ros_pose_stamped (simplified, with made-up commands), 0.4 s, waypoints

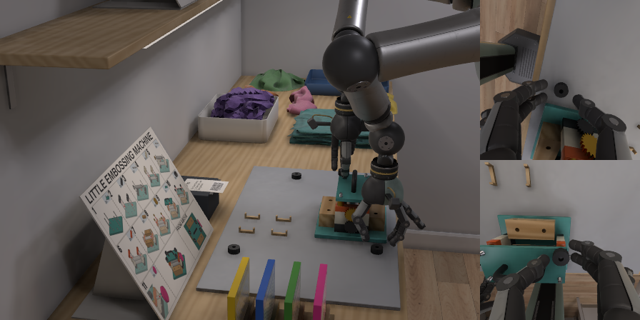R 413 -64 134, 0 -1 -100, 13 -99 1, 33, tips 0 -26 145, 23 23 147, 0 25 147, -23 99 133. L 318 134 53, 1 0 -100, 97 23 1, 40, tips 0 30 145, 23 -28 147, 0 -28 147, -23 -103 129. Base. Camera 337 1568 765, 19 -92 -35, -98 -21 -1
right_pose: {position: {x: 0.4132, y: -0.0637, z: 0.1337}, orientation: {x: 0.998, y: 0.063, z: -0.003, w: 0.005}}
right_gripper: {position: 0.0331}
right_thumb: {thumb_x: 0.0000, thumb_y: -0.0259, thumb_z: 0.1448}
right_index: {index_x: 0.0230, index_y: 0.0228, index_z: 0.1468}
right_middle: {middle_x: 0.0000, middle_y: 0.0249, middle_z: 0.1470}
right_ring: {ring_x: -0.0230, ring_y: 0.0985, ring_z: 0.1327}
left_pose: {position: {x: 0.3181, y: 0.1341, z: 0.0530}, orientation: {x: 0.622, y: 0.783, z: 0.001, w: 0.003}}
left_gripper: {position: 0.0401}
left_thumb: {thumb_x: 0.0000, thumb_y: 0.0298, thumb_z: 0.1451}
left_index: {index_x: 0.0230, index_y: -0.0280, index_z: 0.1466}
left_middle: {middle_x: 0.0000, middle_y: -0.0280, middle_z: 0.1468}
left_ring: {ring_x: -0.0230, ring_y: -0.1030, ring_z: 0.1287}
base: {forward: 0.0000, left: 0.0000, turn_left: 0.000}

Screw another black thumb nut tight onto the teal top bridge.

right_pose: {position: {x: 0.4127, y: -0.0651, z: 0.1335}, orientation: {x: 0.857, y: 0.515, z: -0.001, w: 0.002}}
right_gripper: {position: 0.0106}
right_thumb: {thumb_x: 0.0000, thumb_y: -0.0206, thumb_z: 0.1449}
right_index: {index_x: 0.0230, index_y: 0.0170, index_z: 0.1469}
right_middle: {middle_x: 0.0000, middle_y: 0.0177, middle_z: 0.1470}
right_ring: {ring_x: -0.0230, ring_y: 0.1023, ring_z: 0.1295}
left_pose: {position: {x: 0.3182, y: 0.1343, z: 0.0531}, orientation: {x: 0.622, y: 0.783, z: 0.000, w: 0.004}}
left_gripper: {position: 0.0402}
left_thumb: {thumb_x: 0.0000, thumb_y: 0.0302, thumb_z: 0.1450}
left_index: {index_x: 0.0230, index_y: -0.0283, index_z: 0.1470}
left_middle: {middle_x: 0.0000, middle_y: -0.0282, middle_z: 0.1462}
left_ring: {ring_x: -0.0230, ring_y: -0.1024, ring_z: 0.1290}
base: {forward: 0.0001, left: 0.0001, turn_left: 0.000}
